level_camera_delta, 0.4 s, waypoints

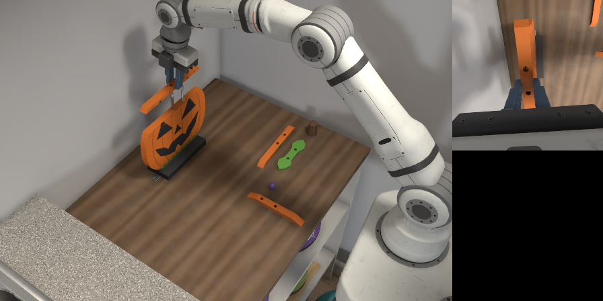R -132 893 1086, -8 100 6, 82 10 -57, 19. Base. Camera 1168, 0 73 68, 100 0 0

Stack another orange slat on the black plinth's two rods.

R500517499500501501490 B500500500
